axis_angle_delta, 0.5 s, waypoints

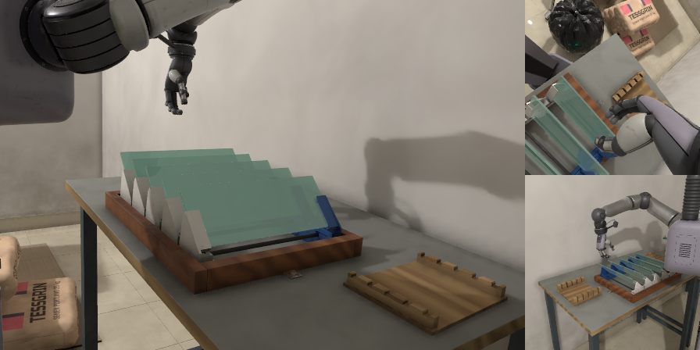R 418 -24 1031, -31 -62 -72, 25 68 -69, 30, tips 12 18 104, 20 61 105, 5 61 105, -8 34 56. Base. Camera -372 -753 1113, 83 51 -22, 54 -84 7

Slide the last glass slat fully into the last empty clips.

position: 0.0 0.0 1.0; rotation: -0.48 0.87 -0.12 0.2; gripper: 3.1; thumb: 0.0 0.0 0.0; index: 0.0 0.1 0.0; middle: 0.0 0.1 0.0; ring: 0.0 0.0 0.0
base: 0.0 0.0 0.0
